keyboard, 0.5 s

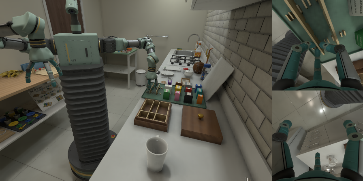R -422 250 624, -1 100 0, 96 1 27, 142, tips 0 -82 146, 71 41 146, -71 41 146. L 126 488 1042, 0 100 0, 95 0 -32, 13, tips 0 15 146, 12 -7 146, -12 -8 146. Base. Camera 533, 1 44 90, 100 -1 0

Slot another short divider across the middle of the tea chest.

R> x1 L> x7 thumb 0 -1 0 index -4 2 0 middle 2 2 0
